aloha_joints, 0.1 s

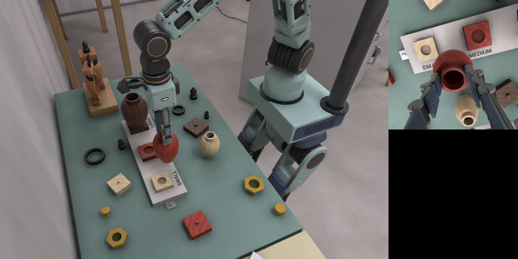R joints -24 18 -19 105 7 59 2, 477 66 1070, -1 0 -100, 0 -100 0, 40. Torso joints 401. Base. Camera 633 652 1673, -28 -65 -70, -92 40 0
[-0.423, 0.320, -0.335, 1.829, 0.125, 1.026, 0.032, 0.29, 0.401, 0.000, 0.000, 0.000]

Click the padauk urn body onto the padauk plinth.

[-0.335, 0.360, -0.351, 1.762, 0.138, 1.053, -0.069, 0.22, 0.401, 0.000, 0.000, 0.000]
